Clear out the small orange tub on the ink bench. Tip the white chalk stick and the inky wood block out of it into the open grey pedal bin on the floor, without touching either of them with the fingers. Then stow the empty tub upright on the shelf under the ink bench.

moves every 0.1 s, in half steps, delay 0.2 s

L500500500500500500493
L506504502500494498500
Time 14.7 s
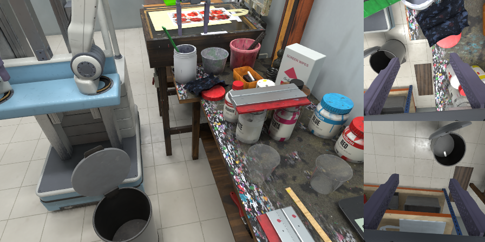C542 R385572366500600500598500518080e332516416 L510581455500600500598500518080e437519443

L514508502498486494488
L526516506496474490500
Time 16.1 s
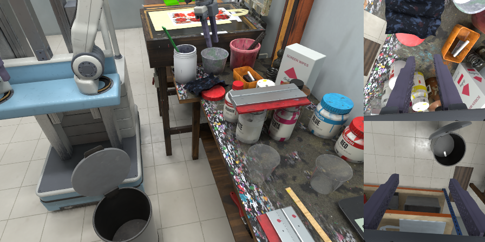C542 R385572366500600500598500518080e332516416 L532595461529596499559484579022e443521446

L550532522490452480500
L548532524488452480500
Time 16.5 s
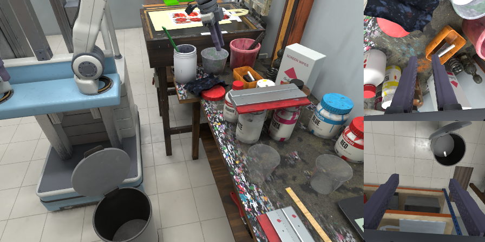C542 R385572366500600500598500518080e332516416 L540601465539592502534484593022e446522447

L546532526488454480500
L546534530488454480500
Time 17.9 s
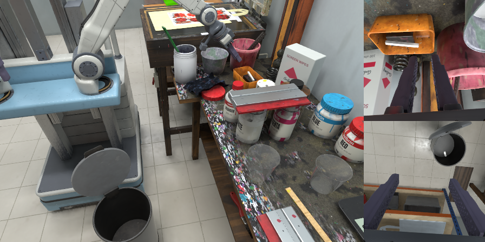C542 R385572366500600500598500518080e332516416 L560620481560579516466507594022e462532453

L500500500
L502504502
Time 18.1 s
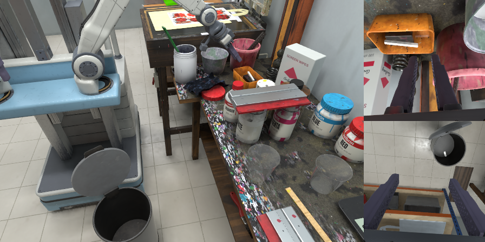C542 R385572366500600500598500518080e332516416 L560620481560578516466507594022e462532453

L506522510
L512544518500502500500
L516560524
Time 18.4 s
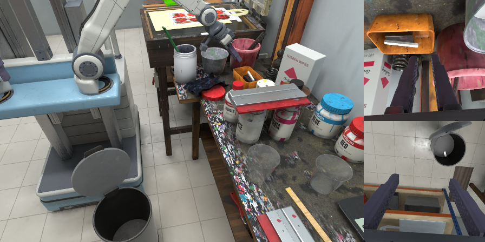C542 R385572366500600500598500518080e332516416 L561620481560578516466507594022e463532453

L520566524
L520562520
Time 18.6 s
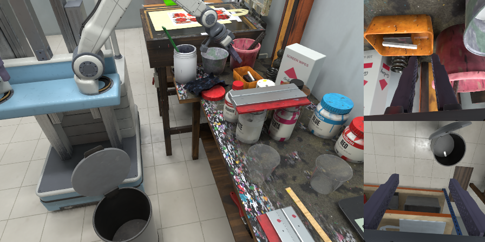C542 R385572366500600500598500518080e332516416 L562625483560579516466507594022e466534455

L520558516
L516546510
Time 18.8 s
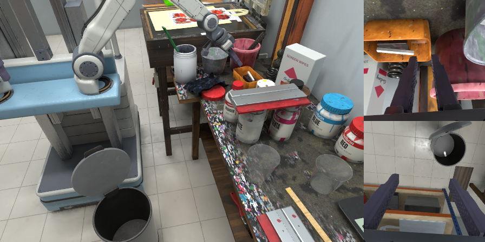C542 R385572366500600500598500518080e332516416 L564631484560579516466507594022e469538456

L512538504
L508522500
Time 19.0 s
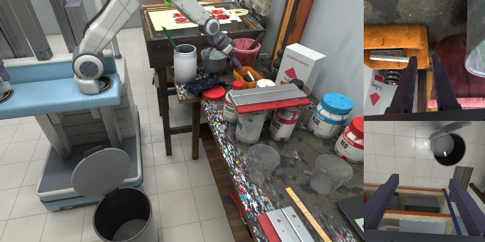C542 R385572366500600500598500518080e332516416 L565635485560579516466507594022e471540458

hold
hold
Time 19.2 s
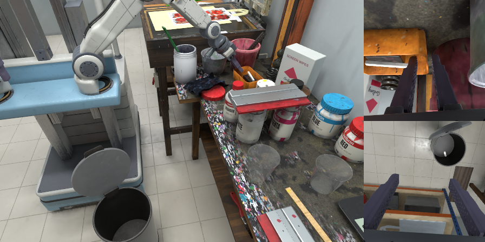C542 R385572366500600500598500518080e332516416 L566637486560578516466507594022e473542458

hold
L500500500500500500478
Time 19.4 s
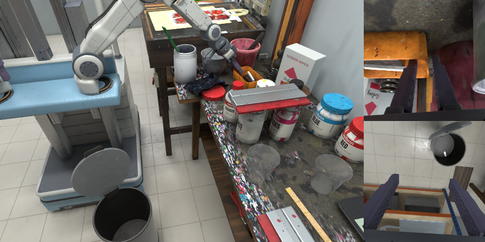C542 R385572366500600500598500518080e332516416 L566638485560578516466507594022e473542458

hold
hold
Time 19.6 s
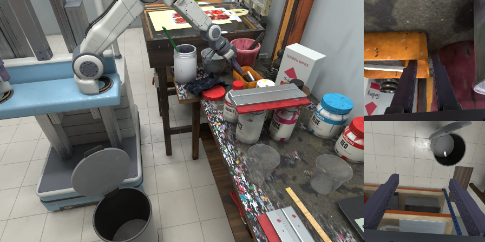C542 R385572366500600500598500518080e332516416 L566638485560578516466507594017e473542458

hold
hold
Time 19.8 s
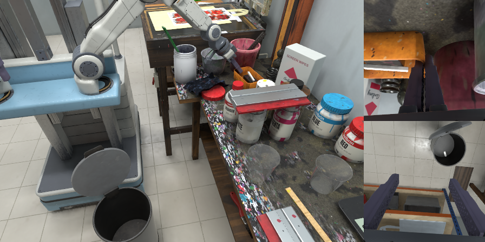C542 R385572366500600500598500518080e332516416 L566638485560578516466507594002e473542458

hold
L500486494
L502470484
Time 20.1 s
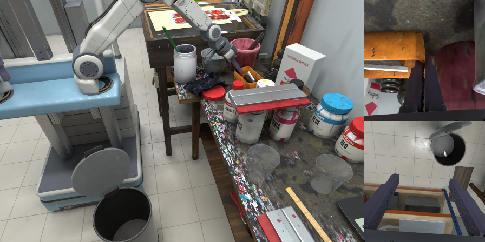C542 R385572366500600500598500518080e332516416 L566638485560578515466507594002e473542458

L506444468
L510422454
